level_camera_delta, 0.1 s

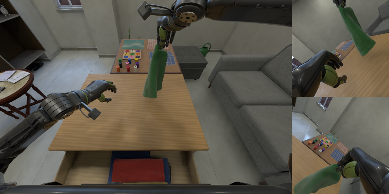R 62 203 452, -4 97 26, -15 -26 95, 0, tips 15 42 124, 22 52 126, 5 42 122, -13 47 122, -27 49 109. L -167 392 340, 19 90 40, -38 45 -81, 31, tips 15 -24 124, 21 -70 125, 4 -70 125, -12 -70 122, -28 -72 109. Base. Head 0 50. Camera 1332, 0 77 64, 100 0 0

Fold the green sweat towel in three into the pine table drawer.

R500500500500500500501t505536480i497478489m500496497r500500500l500500500 L500500500500500500499t500500500i500500500m500500500r500500500l500500500 B500500500
